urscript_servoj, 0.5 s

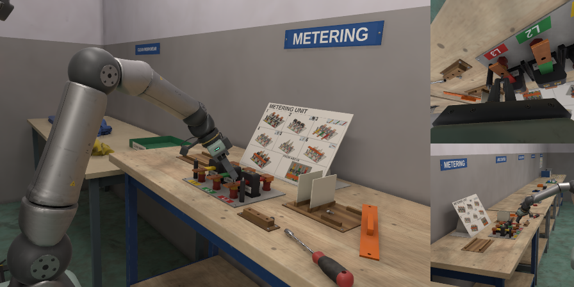R joints 1 13 21 101 -42 51 70, 588 70 81, 48 -31 -82, 49 87 -4, 9. Torso joints 362. Base. Camera -48 -696 385, 58 79 -21, 81 -59 4
servoj([0.0159, 0.2303, 0.3737, 1.7680, -0.7301, 0.8925, 1.2235])
rq_move(235)
set_torso([0.362])
set_base([0.000, 0.000, 0.0000])

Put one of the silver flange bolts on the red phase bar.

servoj([0.0346, 0.2375, 0.3821, 1.7476, -0.6695, 0.9028, 1.1738])
rq_move(254)
